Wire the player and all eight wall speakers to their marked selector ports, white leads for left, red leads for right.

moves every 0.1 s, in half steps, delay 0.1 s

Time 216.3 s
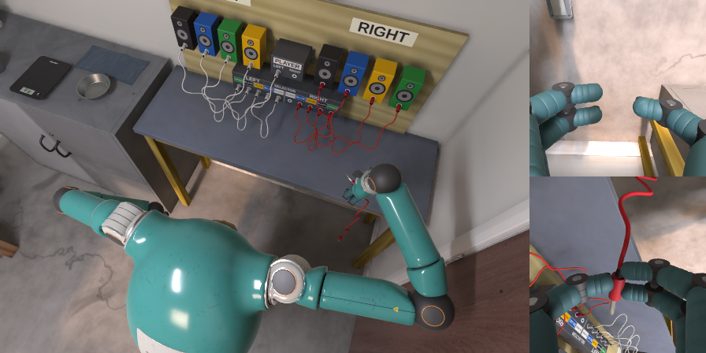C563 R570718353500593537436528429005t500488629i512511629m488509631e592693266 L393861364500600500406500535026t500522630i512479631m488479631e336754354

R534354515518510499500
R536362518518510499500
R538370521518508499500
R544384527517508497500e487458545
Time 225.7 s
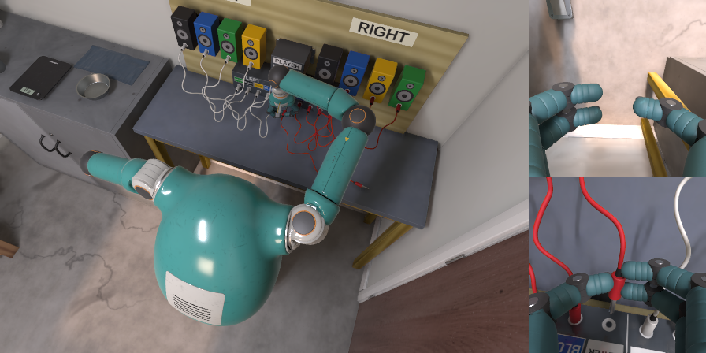C563 R519755444512599511402511514005t500488630i512511629m488509632e566688387 L406861400500600500406500535026t500522630i512479631m488479631e349754389

R507502519
R509502523
R509500523
R507500519
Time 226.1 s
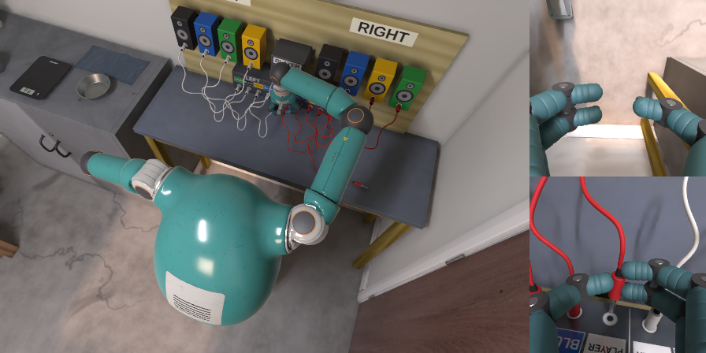C563 R520755448512599510402511514005t500488630i512511629m488509632e565689389 L406861400500600500406500535026t500522630i512479631m488479631e349754389

R505500513
R502500508
R500500504
hold
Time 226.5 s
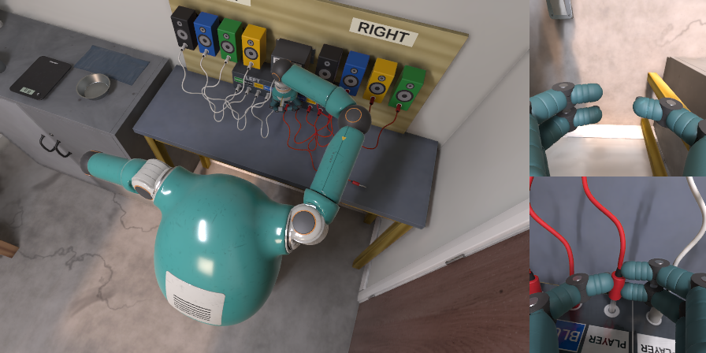C563 R521755451512599511402511514005t500488630i512511629m488509632e564690389 L406861400500600500406500535026t500522630i512479631m488479631e349754389

hold
hold
hold
hold
R503498505
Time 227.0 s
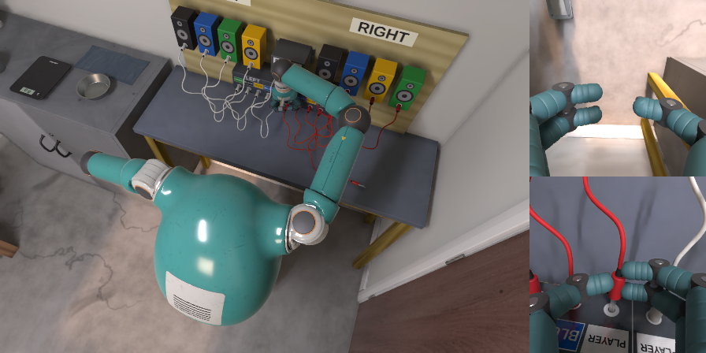C563 R521755451512599511402511514005t500488630i512511629m488509632e564690390 L406861400500600500406500535026t500522630i512479631m488479631e349754389

R505498513
R507500519
R508500525
R510500529t500513492i500494497m500487493
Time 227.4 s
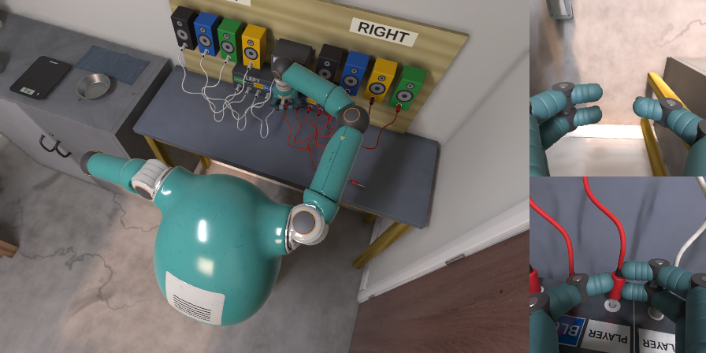C563 R522755453512599510402511514005t500488630i512511629m488509632e563691390 L406861400500600500406500535026t500522630i512479631m488479631e349754389

R510500529t500514491i500493496m500486492e487500505
R510500524t500515490i500492496m500484491
R506500518
hold
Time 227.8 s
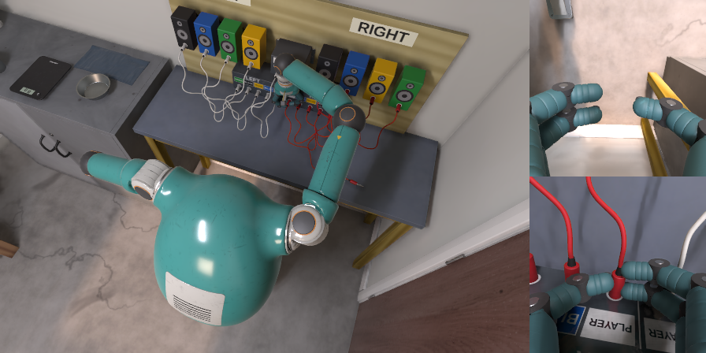C563 R523755457512599510402511514005t500488630i512511629m488509632e561691391 L406861400500600500406500535026t500522630i512479631m488479631e349754389

R504500511
R501500506
R501500502
R501500502
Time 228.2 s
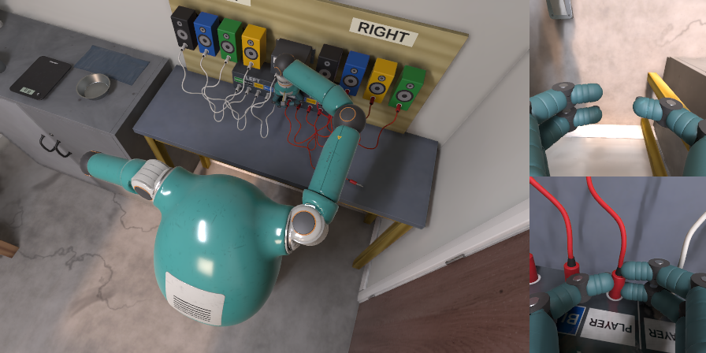C563 R523755457512599511402511514005t500488630i512511629m488509632e561691391 L406861399500600500406500535026t500522630i512479631m488479631e349754389

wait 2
R501500502t500513491i500493497m500487492
R500500500t500504495i500500499m500497496
Rt500494500i500508501m500508498
R500498500t500490499i500510501m500510498
R499494498499500503500t500489500i500511501m500513499
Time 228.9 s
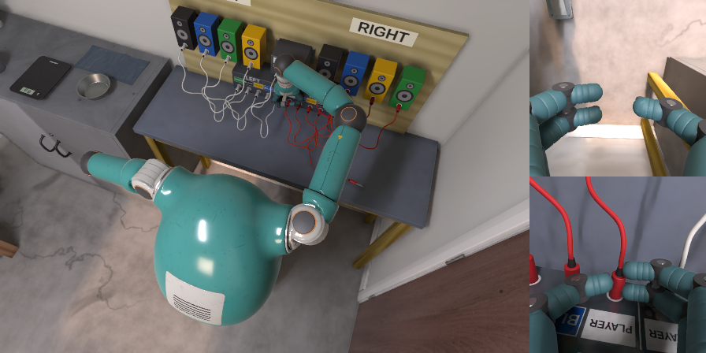C563 R524755457512599511402511514010t500486629i512514629m488511630e562691391 L406861400500600500406500535026t500522630i512479631m488479631e349754389

R497490495499500505500t500493500i500506501m500512501
R497486488501500509500i500502501m500511501
R499480479501500509500m500505501
R505472465502500508500t500501500m500499500
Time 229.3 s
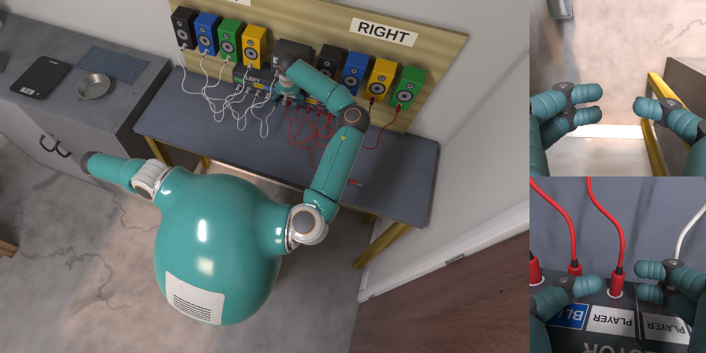C563 R523752455507599511401506515029t500477630i512522631m488524630e564691390 L406861400500600500406500535026t500522630i512479631m488479631e349754389

R505468450501500506500t500501500m500497500
R511466433500508504500
R518468417501518502500m500498500e547462449
R527472408500532500500
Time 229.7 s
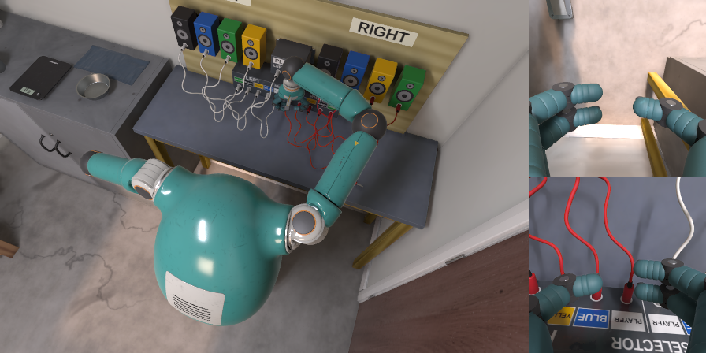C563 R525745443504599512402502519027t500478629i512521631m488522630e573686383 L406861400500600500406500535026t500522630i512479631m488479631e349754389

R532478402500546500500
R538484403500558500500
R543490405500564500500
R550498408500566500500e541478429
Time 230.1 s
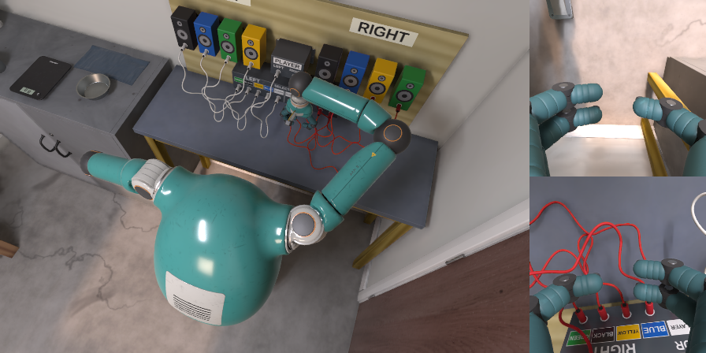C563 R532741421509599511415501553027t500478630i512521631m488521630e584679369 L406861400500600500406500535026t500522630i512479631m488479631e349754389

R554504410502568499500e539484428
R558510414502568499500
R563520418499568498500
R568528427499566498500
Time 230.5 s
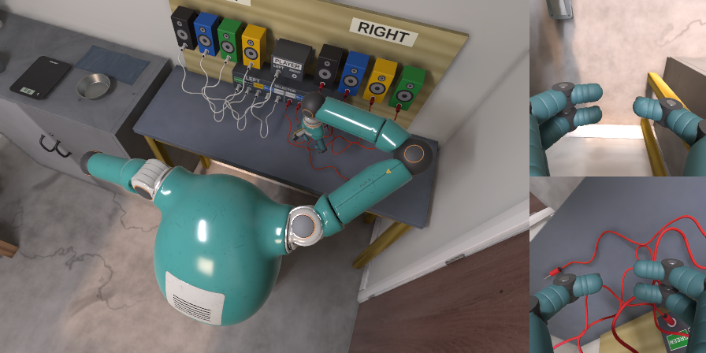C563 R544742401514599507452500588026t500478630i512521631m488521630e593677353 L406861400500600500406500535026t500522630i512479631m488479631e349754389

R571534435499566498500
R574544444499568498500
R576554455501568497500
R574562472499564498500e520530456
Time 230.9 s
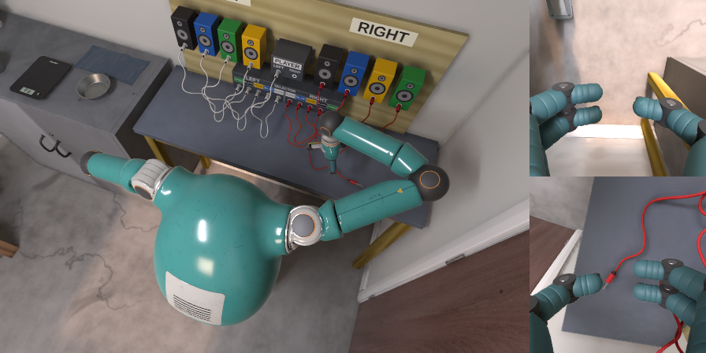C563 R560751387517599499501501600026t500478630i512521631m488521630e602682337 L406861400500600500406500535026t500522630i512479631m488479631e349754389

R571566486499560498500e513526471
R563566500499548498500
R552562509499536498500
R540552513501522497500
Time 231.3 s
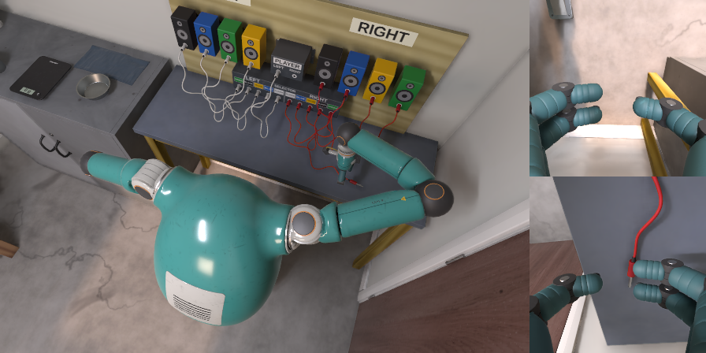C563 R575765385516598491541502591026t500478630i512521631m488521630e606689329 L406861400500600500406500535026t500522630i512479631m488479631e349754389

R527540514501510497500
R516524511
R509512507
R504506502500500500500
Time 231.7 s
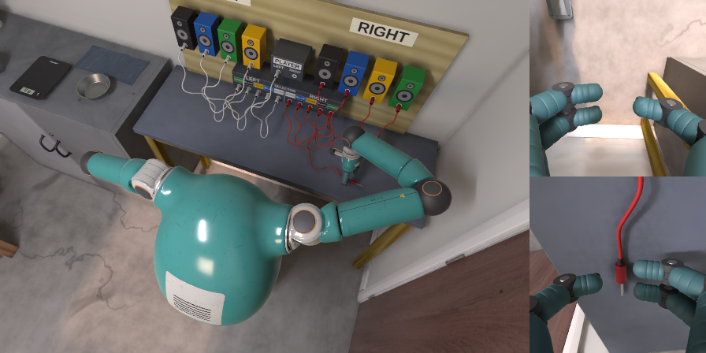C563 R580773387517598490548501588026t500478630i512521631m488521630e607692331 L406861400500600500406500535026t500522630i512479631m488479631e349754389

R501502502
hold
hold
R503508498
R510520497
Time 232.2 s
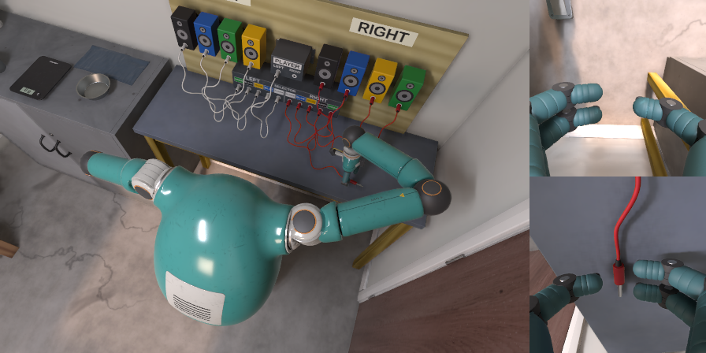C563 R581773387517598490548501588026t500478630i512521631m488521630e607692332 L406861400500600500406500535026t500522630i512479631m488479631e349754389

R511530496501500502500
R510532497
R506526499
R502518499
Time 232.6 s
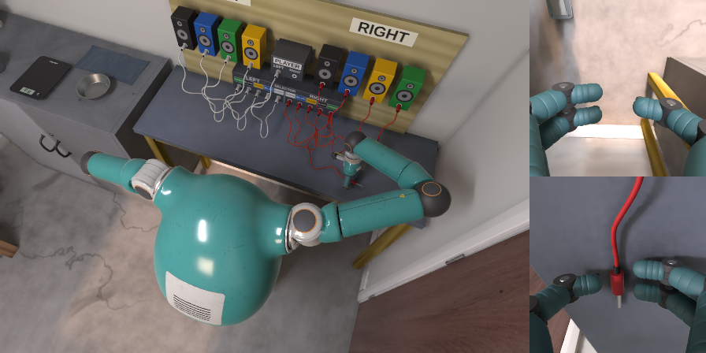C563 R583780386516598490548501588026t500478630i512521631m488521630e607694331 L406861400500600500406500535026t500522630i512479631m488479631e349754389

R500510500
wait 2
Rt500503500i500497501m500496501
Rt500504500i500496501
Rt500504500i500496501m500495500
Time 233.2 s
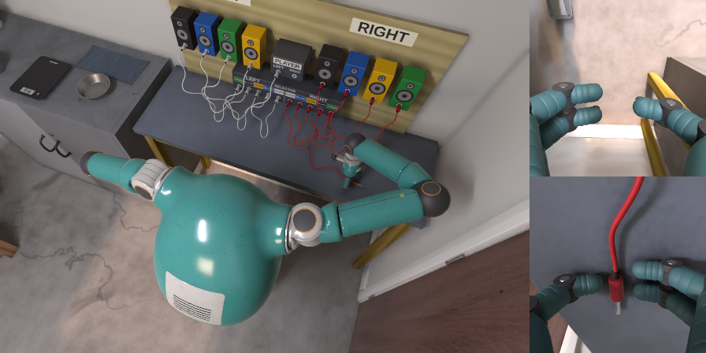C563 R583781386516598490548501588025t500478630i512520630m488521630e607695332 L406861400500600500406500535026t500522630i512479631m488479631e349754389

R499502498t500504500i500496501m500495500
Rt500503500i500496501m500495500
Rt500503500i500496501m500495500
Rt500503500i500496501m500495500
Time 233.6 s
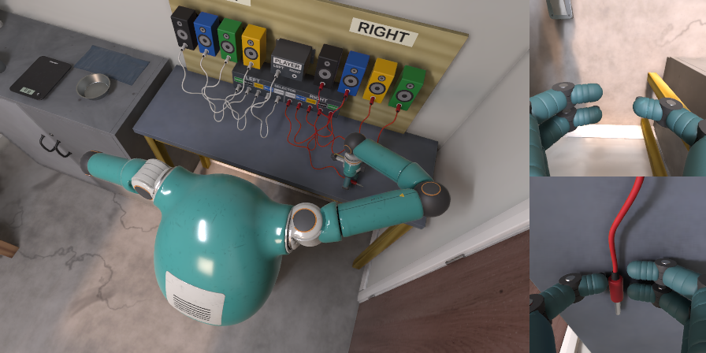C563 R583781386516598490548501588015t500483630i512515630m488515631e607695332 L406861400500600500406500535026t500522630i512479631m488479631e349754389

Rt500504500i500496501m500495500
Rt500504500i500496501m500495500
Rt500499500i500496501m500500499
Rt500498499i500496500m500500499
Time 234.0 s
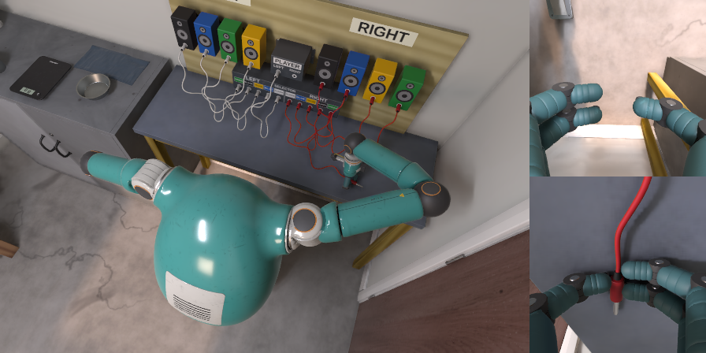C563 R583781386516598490548501588008t500486630i512511630m488511631e607695332 L406861400500600500406500535026t500522630i512479631m488479631e349754389

Ri500495500
Ri500495500
hold
Ri500496501
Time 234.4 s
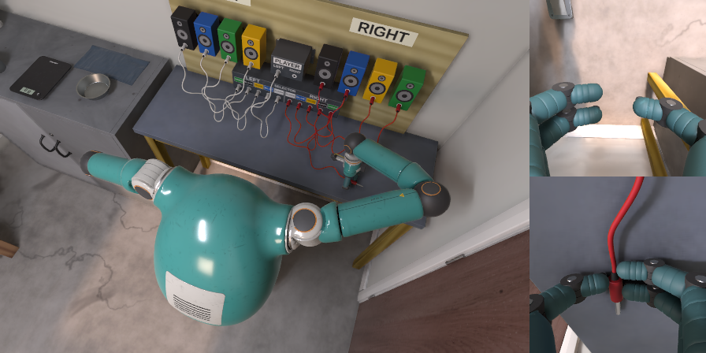C563 R583781386516598490548501588008t500484630i512507630m488511631e607695332 L406861400500600500406500535026t500522630i512479631m488479631e349754389

Rt500505498i500499499m500498499
Rt500510496i500495497m500493497
Rt500515492i500491494m500489494
Rt500515492i500490494m500488494
